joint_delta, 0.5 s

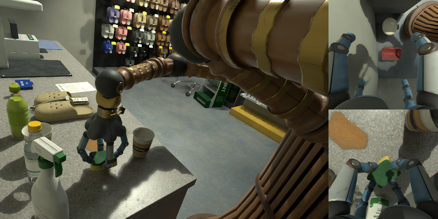R joints 6 85 -90 77 85 -89 -55, 709 130 974, 0 0 -100, -58 82 1, 51, tips 0 -35 178, 40 0 178, 0 35 178, -40 0 178. L joints -5 108 77 114 -112 -94 -21, 396 640 1211, 0 0 -100, 0 -100 0, 195, tips 0 110 179, 110 0 179, 0 -110 179, -110 0 179. Torso joints 326. Camera 540 641 1475, 0 -89 -45, -97 -11 22

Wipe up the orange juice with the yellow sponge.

R571495483484498518415485t500503499i491500497m500494498r508500497 L501500500500500500499500
